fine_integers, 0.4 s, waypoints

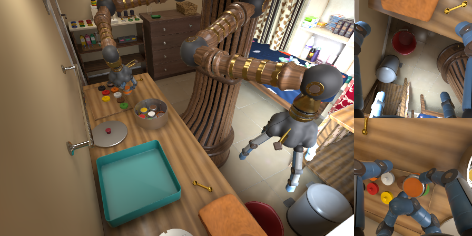R 574 -213 143, -30 -25 -92, 72 57 -39, 19, tips 0 -64 179, 30 0 179, 0 -26 113, -30 1 179. L 557 675 283, 0 0 -100, 70 -71 0, 195, tips 0 110 179, 110 0 179, 0 -110 179, -110 0 179. Base. Camera 1065 709 798, -53 -52 -67, -71 71 1
57395,-21251,14272,-12681,-26343,5428,1901,0,-6438,17918,2973,-21,17864,0,-2577,11310,-2968,84,17861,55662,67469,28294,-29025,-11939,65,19540,0,10970,17886,10980,0,17880,0,-10980,17881,-10984,0,17878,0,0,0

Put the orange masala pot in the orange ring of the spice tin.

54991,-14312,14938,-16240,-23701,4826,1907,0,-6446,17919,2228,-20,17537,0,-2566,11312,-2219,54,17534,55650,67471,28318,-29028,-11941,60,19540,0,10970,17886,10980,0,17880,0,-10981,17880,-10984,0,17878,-1,0,0
